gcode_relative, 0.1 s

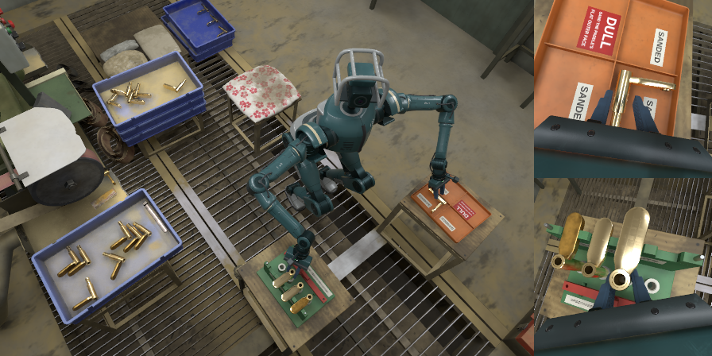R 459 -556 653, 28 -44 -86, -84 -54 0, 27. L 483 392 512, 50 4 -87, 8 -100 0, 37. Base. Camera 720 -884 2259, -40 26 -88, 51 86 2

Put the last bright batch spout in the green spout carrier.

T1 G91 G1 X0.4 Y-0.1 Z-2.5 A0.0 B0.0 C0.0 S0.0
T2 G91 G1 X0.4 Y0.1 Z-2.3 A-0.2 B0.2 C-0.2 S36.6
